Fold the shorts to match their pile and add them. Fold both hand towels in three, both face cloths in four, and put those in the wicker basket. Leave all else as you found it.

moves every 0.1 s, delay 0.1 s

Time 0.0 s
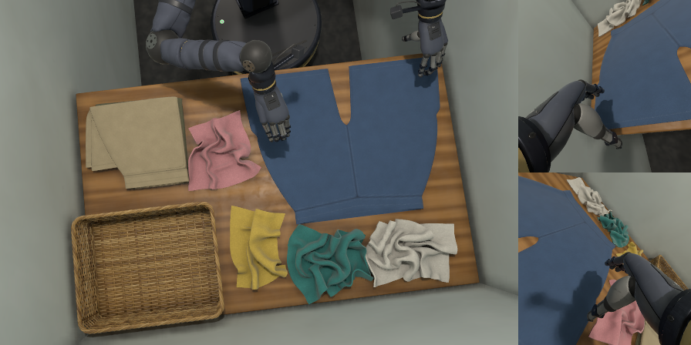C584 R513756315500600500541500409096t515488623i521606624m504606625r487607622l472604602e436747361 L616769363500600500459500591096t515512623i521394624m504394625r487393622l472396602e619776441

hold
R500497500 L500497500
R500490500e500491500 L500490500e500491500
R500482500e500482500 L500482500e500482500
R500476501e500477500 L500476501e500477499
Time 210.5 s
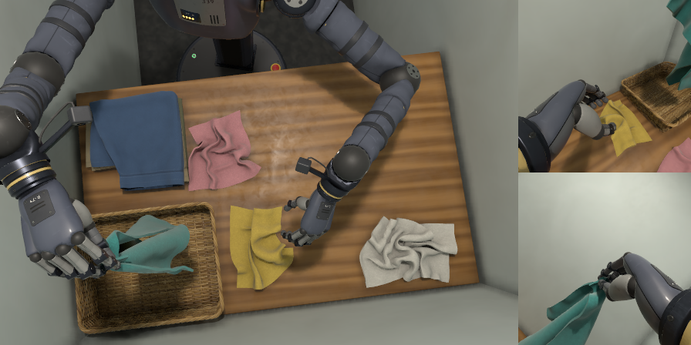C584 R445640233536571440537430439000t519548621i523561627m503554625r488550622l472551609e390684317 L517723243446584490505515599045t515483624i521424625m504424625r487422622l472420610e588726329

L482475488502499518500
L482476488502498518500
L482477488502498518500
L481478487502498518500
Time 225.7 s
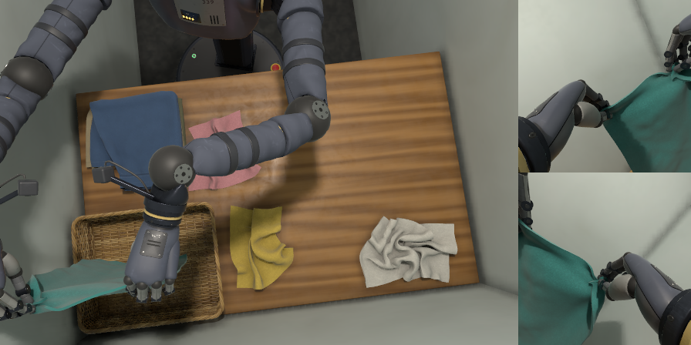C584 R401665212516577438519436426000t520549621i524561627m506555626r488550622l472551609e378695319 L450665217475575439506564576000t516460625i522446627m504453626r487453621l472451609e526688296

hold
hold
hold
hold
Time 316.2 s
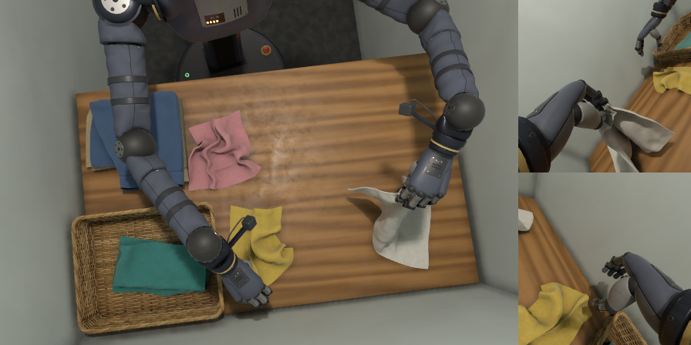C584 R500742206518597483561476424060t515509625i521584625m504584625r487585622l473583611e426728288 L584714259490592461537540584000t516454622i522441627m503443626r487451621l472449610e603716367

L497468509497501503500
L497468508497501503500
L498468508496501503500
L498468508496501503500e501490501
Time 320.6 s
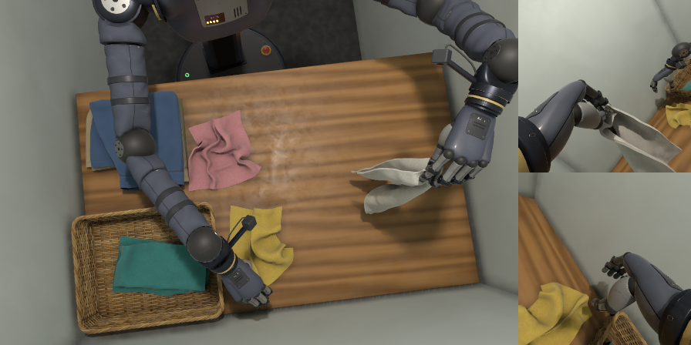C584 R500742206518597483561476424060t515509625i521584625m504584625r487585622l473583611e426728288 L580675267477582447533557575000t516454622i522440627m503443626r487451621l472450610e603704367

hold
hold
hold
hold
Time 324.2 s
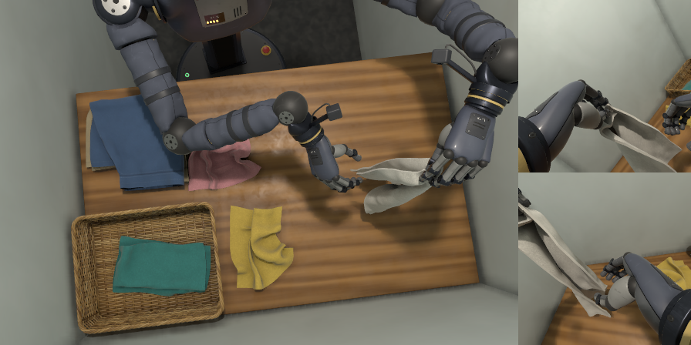C584 R559717274582557494493500400036t515521624i521572626m504572625r487573622l472575609e452734296 L580675267477582447533557575000t515454622i522440627m503443626r487451621l472450610e603704367

R515512499e503487497
R512515494e500490497
R509516491e498492497
R506514492e497494497
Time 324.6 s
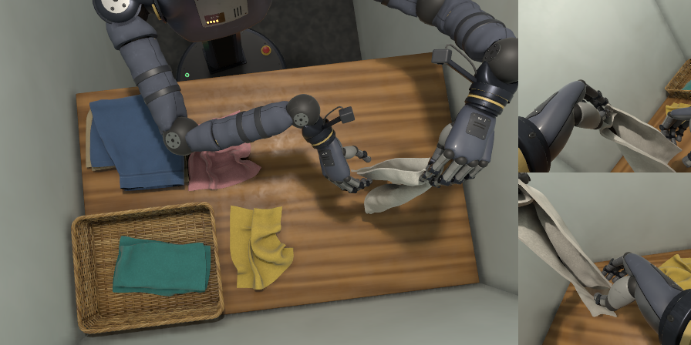C584 R565723273582558494493500400036t515521624i521572626m504572625r487573622l472575609e454728295 L581675267477582447533557575000t515454622i522440627m503443626r487451621l472450610e603704367

R503510494e498496498
R501504497e498498499
L499499501
hold
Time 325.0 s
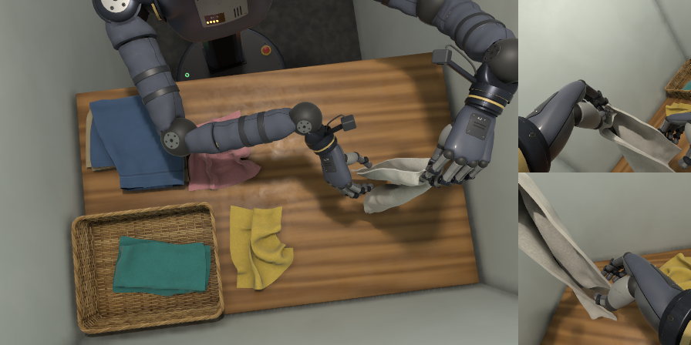C584 R566726270582558494493500400036t515521624i521572626m504572625r487573622l472575609e453727294 L580675267477582447533557575000t515454622i522440627m503443626r487451621l472450610e603704367

hold
R500500500
hold
hold
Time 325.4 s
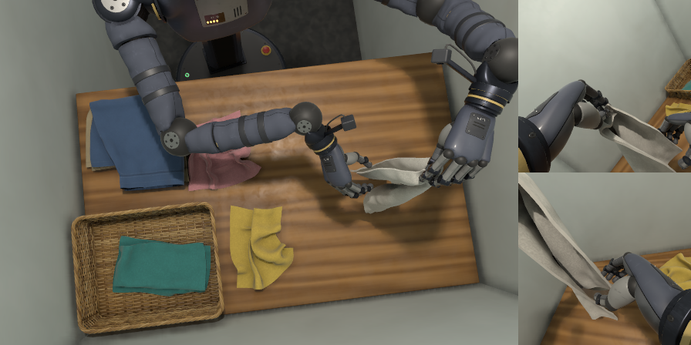C584 R566726270582558494493500400036t515521624i521572626m504572625r487573622l472575609e453727294 L580675268477582447533557575000t515454622i522440627m503443626r487451621l472450610e603704367

R500499501
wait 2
R500500500
hold
Rt500504500i500494500m500496500r500494500l500495500
hold
Ri500494500m500496500l500495500
Rt500504500i500494499m500496500r500494500l500495500
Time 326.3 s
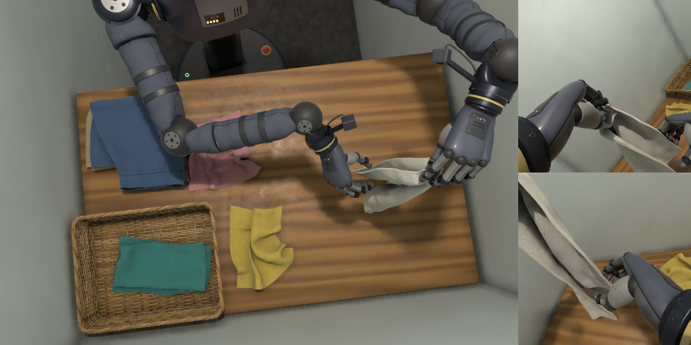C584 R567726271582558494493500400030t515524624i521568626m504570625r487569622l472572609e453727294 L580675268477582447533557575000t515454622i522440627m503443626r487451621l472450610e603704367

Ri500494500m500496500r500494500l500495500
Rt500504500i500494500m500496500r500494500l500495500
Rt500504500i500496500m500496500r500494500l500495500
Rt500504500i500494500m500496500r500494500l500495500
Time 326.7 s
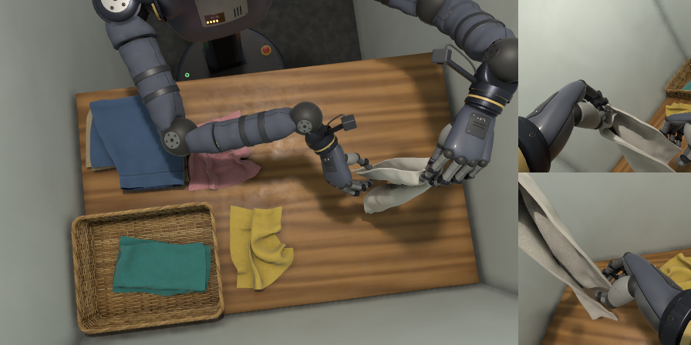C584 R567726271582558494493500400021t515527624i521562626m504565625r487562622l472566609e453727294 L580675268477582447533557575000t515454622i522440627m503443626r487451621l472450610e603704367

Rt500504500i500495500m500496500r500494500l500495500
Rt500504500i500495500m500496500r500494500l500494500
Rt500504500i500494500m500496500r500494500l500494500
Rt500504500i500494500m500495500r500494500l500494500
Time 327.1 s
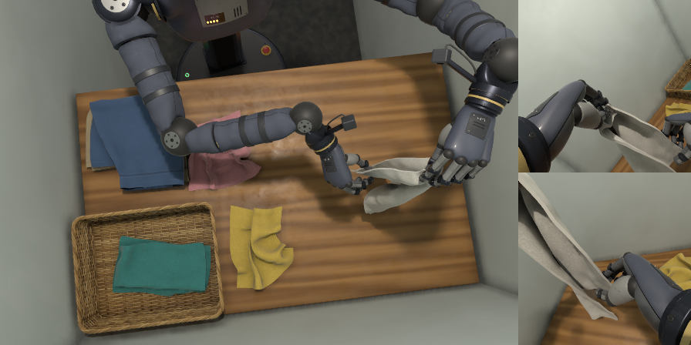C584 R567726271582558494493500400011t515532624i521556626m504560625r487555622l472560609e453727294 L580675268477582447533557575000t515454622i522440627m503443626r487451621l472450610e603704367

Rt500504500i500494499m500495500r500494499l500494500
Rt499505500i500494498m500495500l500494500
Rt499506500m500495500r500497500l501495500
Rt500507499m500495500
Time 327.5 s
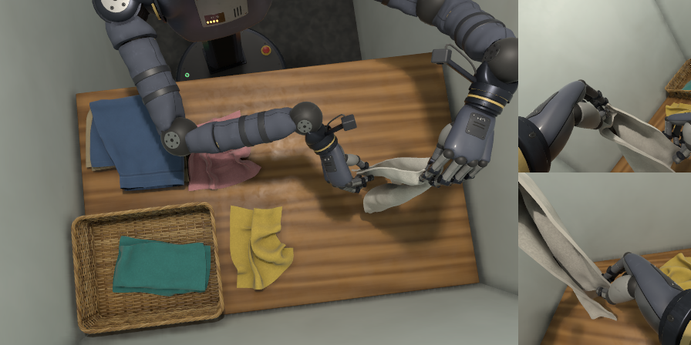C584 R567726271582558494493500400003t515535625i521552626m504554625r487548621l472552610e453727294 L580675268477582447533557575000t515454622i522440627m503443626r487451621l472450610e603704367

Rt500502499i500498499m500495500
Rm500495500
Rt502520493i499490496m500496498
Rt504537484i498481492m501493495
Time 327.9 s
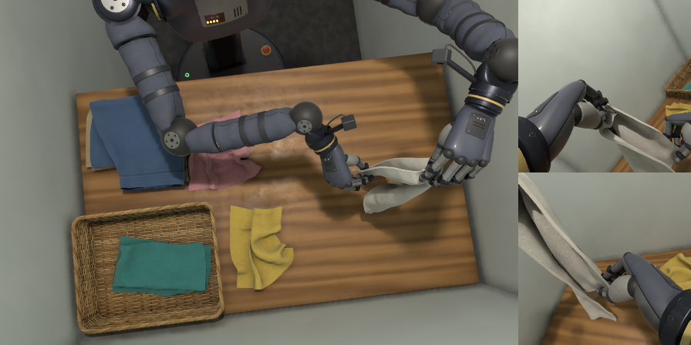C584 R567726271582558494493500400001t515535625i522552626m504549626r487547622l473549609e453727294 L580675268477582447533557575000t515454622i522440627m503443626r487451621l472450610e603704367

Rt507548472i497475486m501490492
Ri497474486m501489493
Ri498472486
Ri497473486
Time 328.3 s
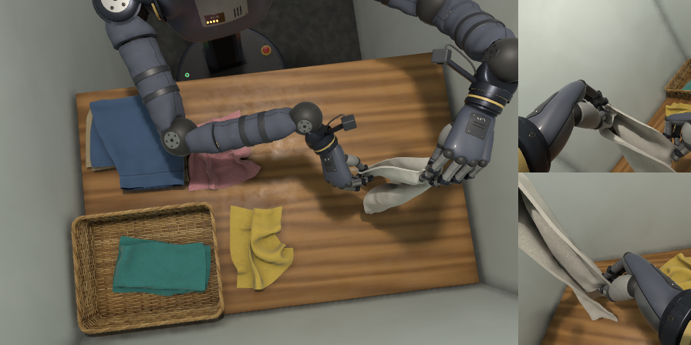C584 R567726271582558494493500400000t513541624i521552626m503551625r487547622l473549609e453727294 L580675268477582447533557575000t515454622i522440627m503443626r487451621l472450610e603704367

Rt509541474
Rt509543474i497473486m504487494
hold
hold
Rt509543473i496472485
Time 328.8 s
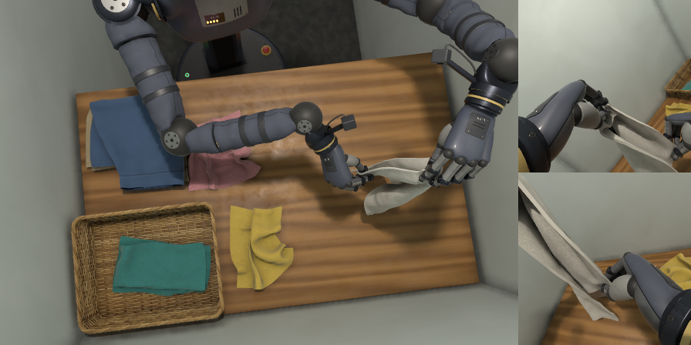C584 R567726271582558494493500400000t512542624i522551626m501551625r487547622l473549609e453727294 L580675268477582447533557575000t515454622i522440627m503443626r487451621l472450610e603704367

Rm504486493
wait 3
R497494497498499502500 L502498500
R493488493496499504500 L505497499
R489481488493498506500 L508495497499498499500
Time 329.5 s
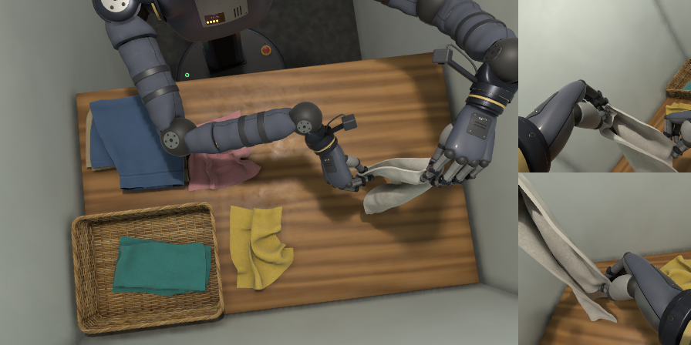C584 R566725270580559494494498400000t513542624i522551626m503551626r487547622l473549609e453726294 L581674267477582447533558575000t515454622i522440627m503443626r487451621l472450610e603704367

R487476485491497508500 L509495496499497498500
R487473483490497509500 L511495495499497497500
R489473483491497509500e494471494 L511495495499498497500
R490474482491497509500 L511495494499497498500
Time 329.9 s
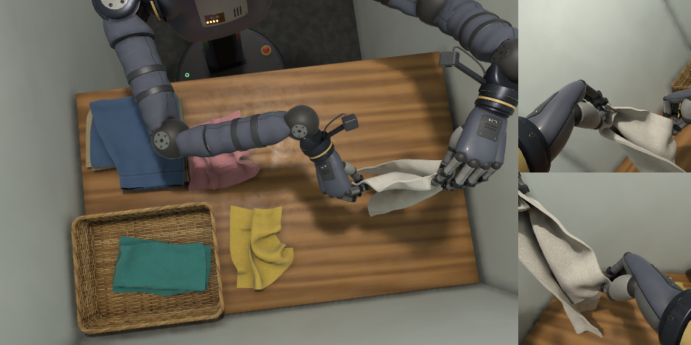C584 R560715263573567489499484401000t513542624i522551626m503551626r487547622l473549609e450718291 L586672265482582445532557575000t515454622i522440627m503443626r487451621l472450610e602702366

R491473481490497510500 L511496492499497498500
R492473481490497510500 L510497491499497498500
R493473480490497509500 L510498491499497497500
R494474480489497508500 L510499490499497497500
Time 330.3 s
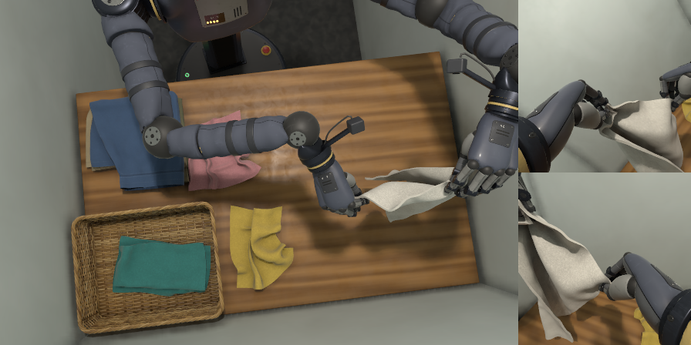C584 R556704254563575482507471405000t513543624i522551626m503551626r487547622l473549609e449706290 L591671262486582444531557576000t515454622i522440627m503443626r487451621l472450610e601700364

R496474481487497508500 L510500489498496498500
R497475480486496508500 L510500488498495498500
R498475479486496507500 L510500487499494498500
R499475478486496506500e500481503 L509501486499494498500
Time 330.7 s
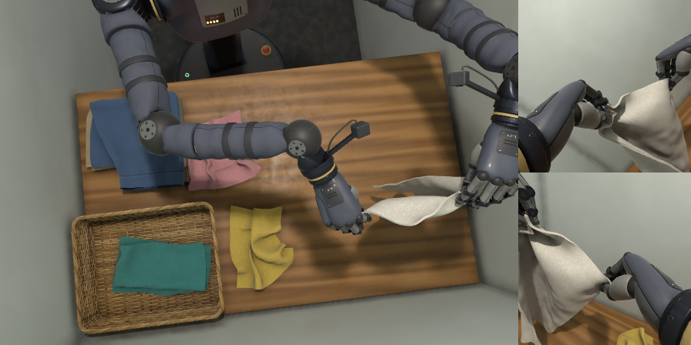C584 R555693245555578470516455412000t513543624i522551626m503551626r487547622l473549609e449698291 L595671257493581442528558577000t515454622i522441627m503443626r487451621l472450610e599699361

R499476478487497506500e503482504 L509502485499495498500
R500477478487497506500 L509502485498495498500
R502477478487496506500 L509502485498494498500
R503477476487496506500e509485507 L510503484499494498500
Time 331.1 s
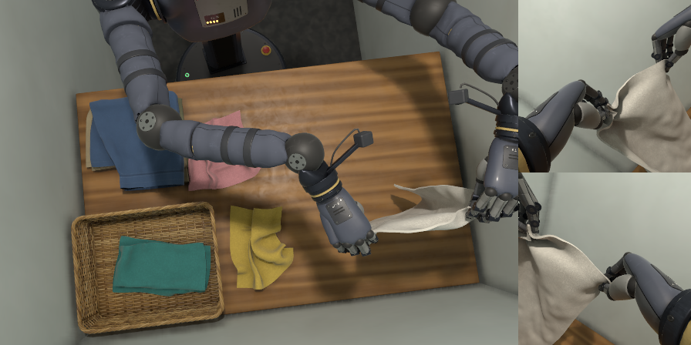C584 R554683235550576458526441424000t513543624i522551626m503551626r487547622l473549609e450691292 L599672250499580440523559578000t515454622i522441627m503443626r487451621l472450610e597697358

R504479477487497506500e509480510 L509503484499495498500
R503483482489498505500e509481510 L507502486499496498500
R502487487492498503500e507486508 L505502491499497498500
R500492493 L502501496
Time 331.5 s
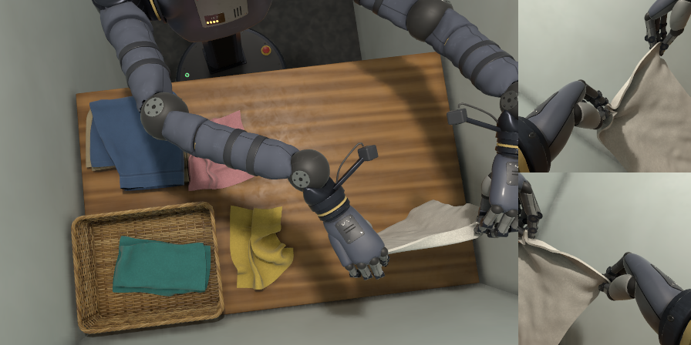C584 R556675226545572448534432436000t513543624i522551626m503551626r487547622l473549609e454684296 L603673244505579439520559578000t515454622i522441627m503443626r487451621l472450610e594696354

hold
L500500500
hold
hold
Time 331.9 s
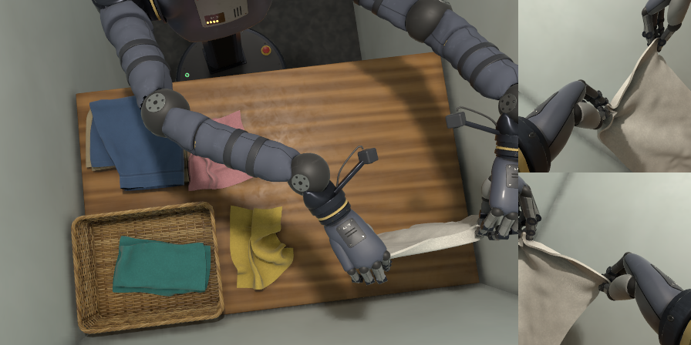C584 R556673225546571447535430437000t513543624i522551626m503551626r487547622l473549609e455682297 L604673243506579439520559578000t515454622i522441627m503443626r487451621l472450610e594696353

R500500500
hold
hold
hold
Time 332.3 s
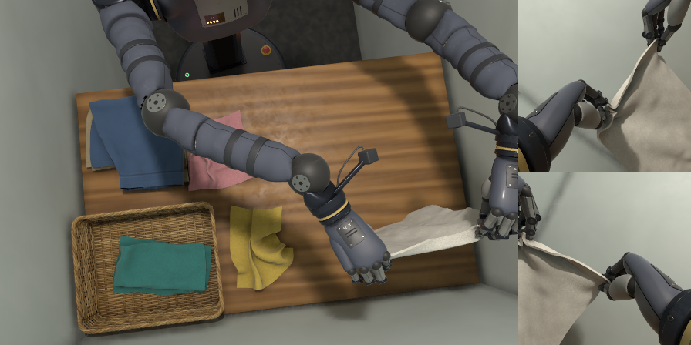C584 R556674225546571447535430437000t513543624i522551626m503551626r487547622l473549609e456682297 L604673243506579439520559578000t515454622i522441627m503443626r487451621l472450610e594696353

hold
hold
hold
hold
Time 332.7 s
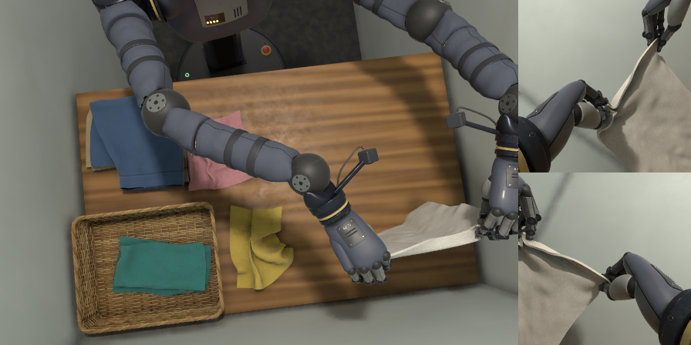C584 R556674225546571447535431437000t513543624i522551626m503551626r487547622l473549609e456682297 L604673243506579439520559578000t515454622i522441627m503443626r487451621l472450610e594696353

hold
hold
hold
R501501497 L502501497
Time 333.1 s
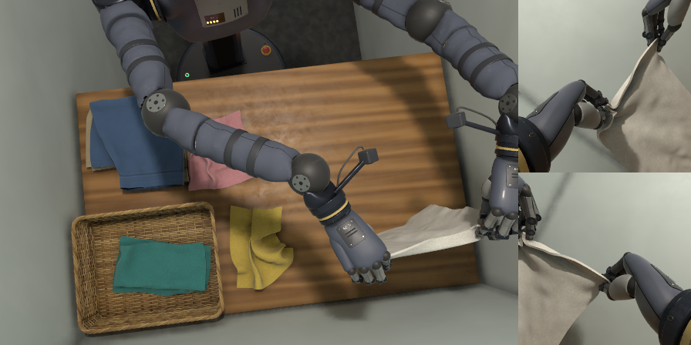C584 R556674225546571447535431437000t513543624i522551626m503551626r487547622l473549609e456682297 L604673243506579439519559578000t515454622i522441627m503443626r487451621l472450610e594696353

R502504493499500500500 L503504493
R504507489499501500500 L504508488
R505510486498501500500 L505511486
R505512487498501500500 L505513486
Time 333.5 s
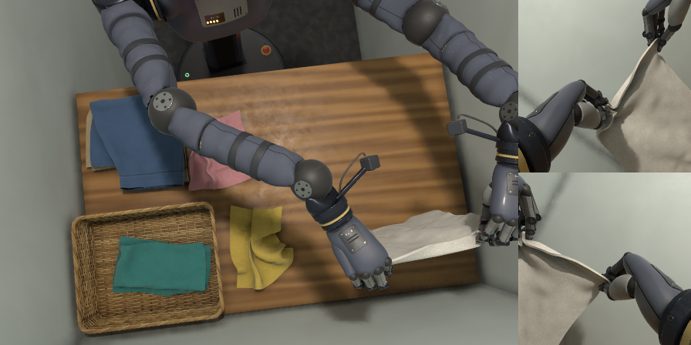C584 R558676221545571446535430438000t513543624i522551626m503551626r487547622l473549609e458683298 L605676239506579439520559578000t515454622i522441627m503443626r487451621l472450610e592696351

R504513488498501501500 L505514488
R502515493498501501500 L503516493
R501517499 L500518499
R498518503 L499518504501500499500
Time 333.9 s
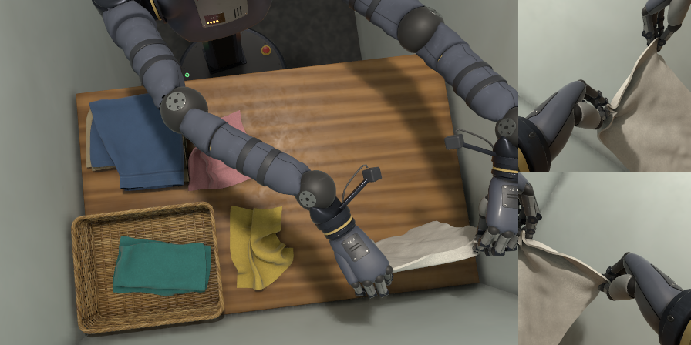C584 R559682217544570443535429439000t513543624i522551626m503551626r487547622l473549609e463687300 L607683235506579439519559578000t515454622i522441627m503443626r487451621l472450610e589697348

R497517507501500500500 L497517507e512512512
R495517509 L496518509502499500500
R495518512502500501500 L495519511502499500500
R494520514502500502500e484504491 L495519514503499499500
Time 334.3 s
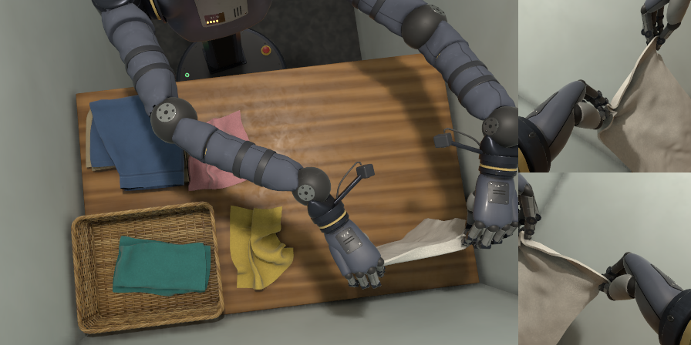C584 R558690220543570444534429438000t513543624i522551626m503551626r487547622l473549609e458690296 L605691238507580441519557580000t515454622i522441627m503443626r487451621l472450610e594703352

R493520516503500502500 L494520516504498499500
R492520517503500502500 L493520518
R492519518 L492519519503499500500
R493519519502500501500 L492519519503499500500
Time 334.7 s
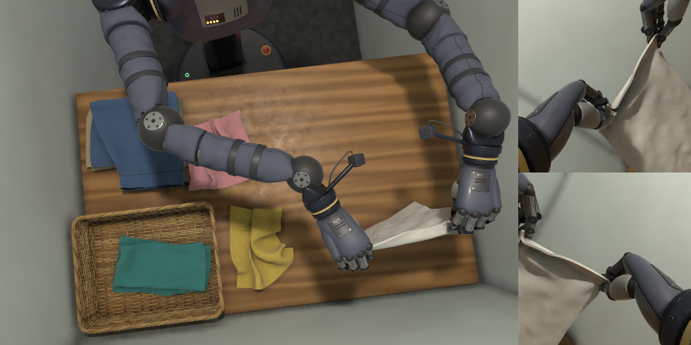C584 R555699227541573446536432436000t513543624i522551626m503551626r487547622l473549609e450693292 L603699245509582444518554582000t515454622i522441627m503443626r487451621l472450610e599709360

R493519519502500502500 L492519518503499500500
R493519518502500502500 L493519518502499499500
R493519519502500501500e489504496 L493518519502499499500
R492519519502500501500 L492519519502499500500
